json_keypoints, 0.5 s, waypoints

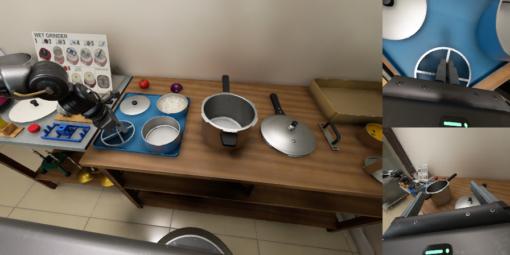R 396 -393 276, 71 70 -7, 70 -71 -8, 110. L 501 340 28, 26 -27 -93, -72 -69 0, 5. Base. Head 8 49. Camera 127 10 519, 65 9 -76, 13 -99 0
{"right": {"points": [311.4, -477.5, 284.6, 350.6, -346.8, 281.1, 441.7, -439.1, 271.3]}, "left": {"points": [469.8, 372.1, 139.1, 492.1, 331.4, 27.8, 509.9, 348.5, 27.9]}, "base": [0.0, 0.0, 0.000], "head": [0.132, 0.862]}

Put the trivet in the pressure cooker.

{"right": {"points": [311.1, -477.9, 284.5, 350.3, -347.2, 281.1, 441.4, -439.5, 271.3]}, "left": {"points": [473.3, 346.2, 255.3, 497.4, 306.9, 144.1, 512.0, 320.9, 144.1]}}
